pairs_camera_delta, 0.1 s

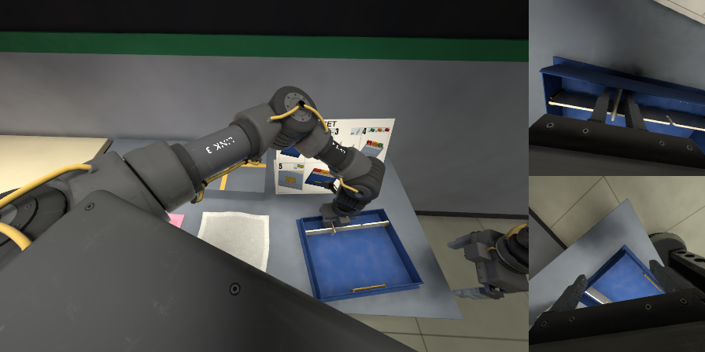R 488 232 471, 0 58 81, -42 74 -53, 110. L 241 170 675, 1 59 81, 99 -10 6, 26. Base. Head 25 54. Camera 683, 0 -58 -81

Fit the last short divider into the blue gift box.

R: position x=+0 y=+0 z=+0 | L: position x=+0 y=-10 z=-14 rotation rx=-0.1 ry=+0.0 rz=+0.0 | base forward=+0 left=+0 turn_left=+0.0
